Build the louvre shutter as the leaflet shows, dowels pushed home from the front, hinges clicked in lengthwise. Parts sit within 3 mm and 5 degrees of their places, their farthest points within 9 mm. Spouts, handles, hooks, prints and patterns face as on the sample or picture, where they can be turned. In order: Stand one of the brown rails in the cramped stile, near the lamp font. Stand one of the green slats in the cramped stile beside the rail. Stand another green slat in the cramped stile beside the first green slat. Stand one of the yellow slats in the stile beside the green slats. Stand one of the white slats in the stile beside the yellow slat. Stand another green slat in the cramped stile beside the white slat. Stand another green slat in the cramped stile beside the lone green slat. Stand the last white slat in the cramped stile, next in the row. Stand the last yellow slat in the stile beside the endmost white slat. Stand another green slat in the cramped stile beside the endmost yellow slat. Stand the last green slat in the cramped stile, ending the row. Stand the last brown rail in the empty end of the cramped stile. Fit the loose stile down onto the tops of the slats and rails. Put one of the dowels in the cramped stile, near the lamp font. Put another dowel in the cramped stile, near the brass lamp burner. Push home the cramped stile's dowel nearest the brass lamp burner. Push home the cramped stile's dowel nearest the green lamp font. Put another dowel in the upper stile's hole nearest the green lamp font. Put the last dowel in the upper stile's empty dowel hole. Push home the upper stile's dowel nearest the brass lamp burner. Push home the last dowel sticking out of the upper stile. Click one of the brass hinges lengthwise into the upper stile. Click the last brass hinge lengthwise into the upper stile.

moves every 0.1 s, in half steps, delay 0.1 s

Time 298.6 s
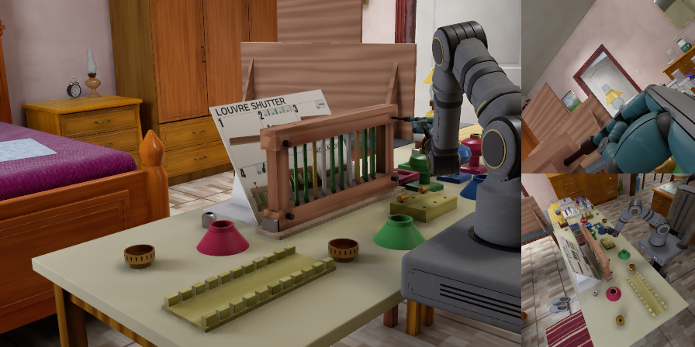C515 R597568634445488582582474551000t517537568i514541605m505536562e594517543

hold
hold
hold
hold
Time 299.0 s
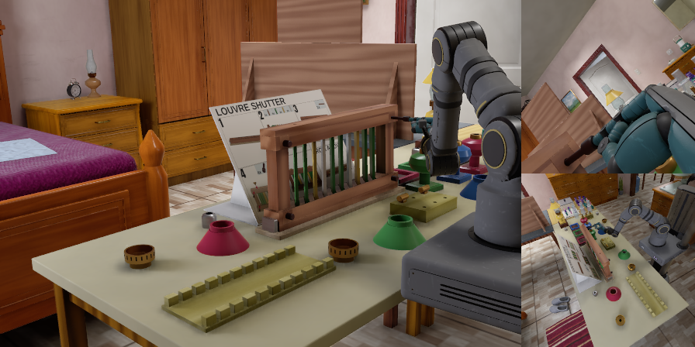C515 R597568635445488582582474551000t518537568i514540605m505536562e594517543

R479500514
R472500519
R468500525
R468502525
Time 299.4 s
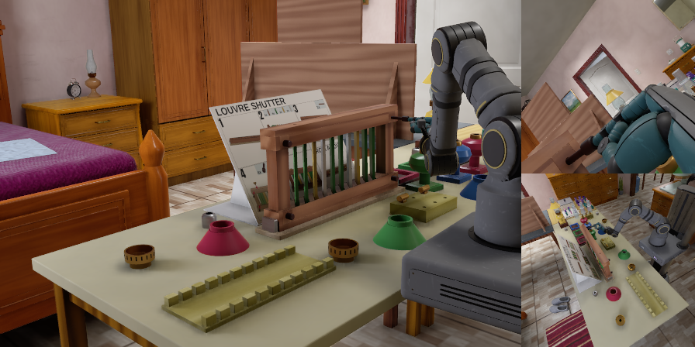C515 R596568636445488582582474551000t517537568i515540604m505536562e593517544

R474502522i500501500
hold
R483500510
Ri500502501
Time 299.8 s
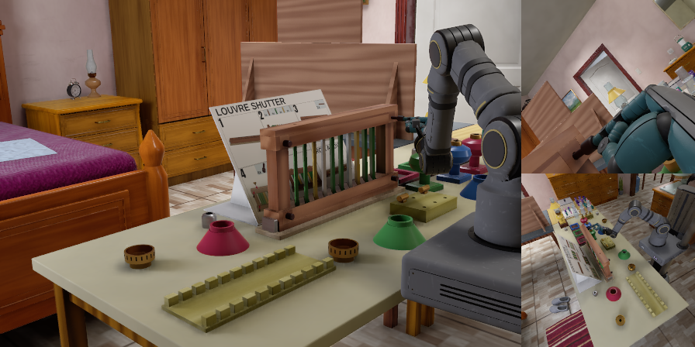C515 R594568638445488582582474551000t517537568i515540604m505536562e592519544

hold
hold
R485500509
Ri500499499
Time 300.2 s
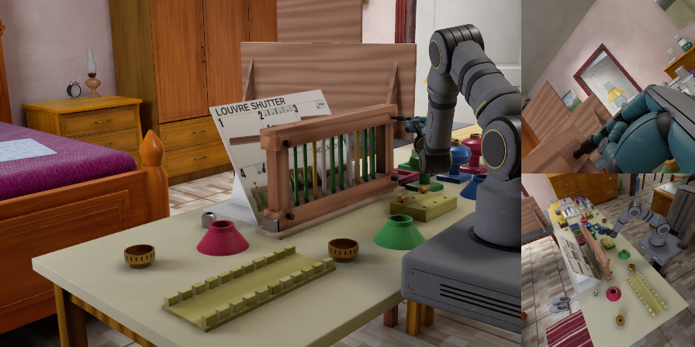C515 R594568638445488582582474551000t517537568i515542605m505536562e592518544

Ri500498499
Ri500497499
Ri499499500
R479500512
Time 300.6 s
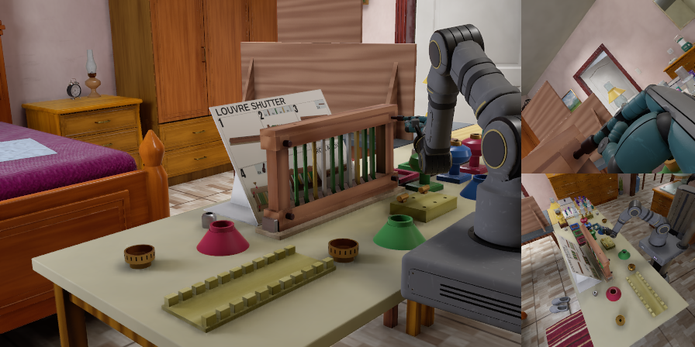C515 R594568638445488583582474551000t517537568i514543605m505536562e592518544

R468502521i500497499
R461502529i501495498
R459502530i501494498
R468502525
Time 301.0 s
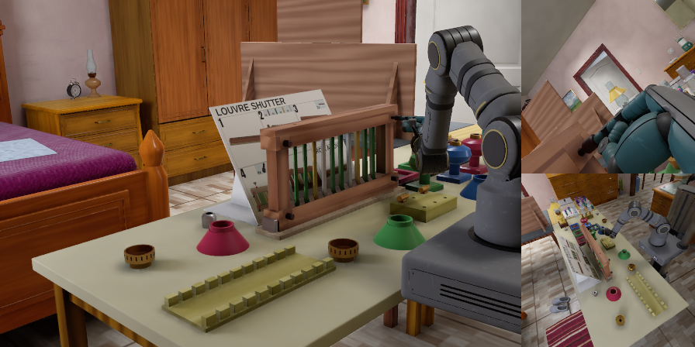C515 R591568640445488583582474551000t517537568i514543605m505536562e592519545

Ri501495498
hold
R477500512i501495498
hold
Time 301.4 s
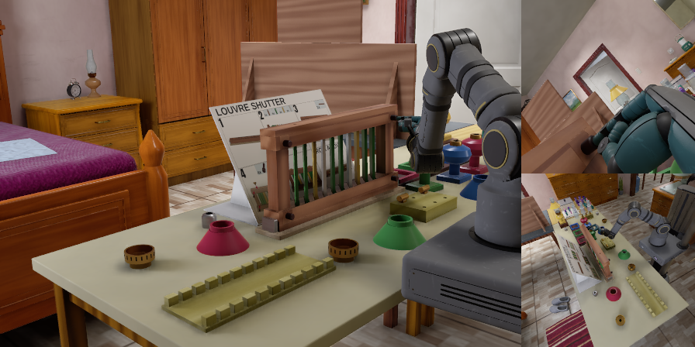C515 R590568641445488583582474551000t517537568i515540604m505536562e591520545

hold
R486500505
R499500492
R517500473
R539500453
R552498439i499500500
